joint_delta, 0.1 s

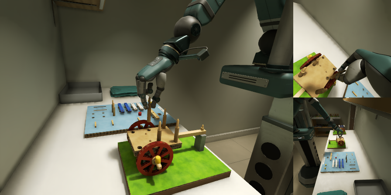R joints -93 34 110 -1 0, 14 574 180, 0 0 -100, -6 100 0, 1, tips 14 35 124, 16 57 126, 6 45 63. Torso joints 708. Base. Camera -350 731 326, 88 -36 -30, -36 -93 5

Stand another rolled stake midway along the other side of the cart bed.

R497513501489504499t501508497i501492497m500500500 B500500500
